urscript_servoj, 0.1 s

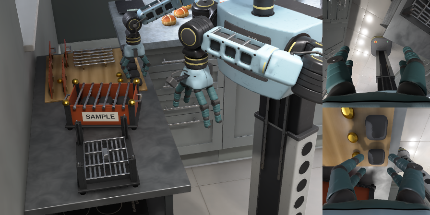R joints 84 134 -105 115 -94 70 6, 166 -572 68, 0 0 -100, -91 41 0, 52, tips 19 -34 131, 19 34 131, -19 34 131, -19 -34 131. L joints 111 40 -88 111 -69 98 -17, 397 108 296, 0 0 -100, 0 -100 0, 112, tips 19 66 131, 19 -66 131, -19 -66 131, -19 66 131. Torso joints 792. Base. Camera 1084 951 960, -48 -71 -51, -81 58 -4
servoj([1.4575, 2.3306, -1.8254, 2.0078, -1.6460, 1.2276, 0.1031]) # right
rq_move(137) # right
set_thumb([0.019, -0.034, 0.131]) # right
set_index([0.019, 0.034, 0.131]) # right
set_middle([-0.019, 0.034, 0.131]) # right
set_ring([-0.019, -0.034, 0.131]) # right
servoj([1.9371, 0.6901, -1.5367, 1.9359, -1.2073, 1.7154, -0.2925]) # left
rq_move(0) # left
set_thumb([0.019, 0.066, 0.131]) # left
set_index([0.019, -0.066, 0.131]) # left
set_middle([-0.019, -0.066, 0.131]) # left
set_ring([-0.019, 0.066, 0.131]) # left
set_torso([0.792])
set_base([0.000, 0.000, 0.0000])

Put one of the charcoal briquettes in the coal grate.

servoj([1.4587, 2.3198, -1.8469, 1.9989, -1.6538, 1.2084, 0.1063]) # right
set_index([0.019, 0.035, 0.131]) # right
set_middle([-0.019, 0.035, 0.131]) # right
set_base([0.000, 0.000, 0.0001])
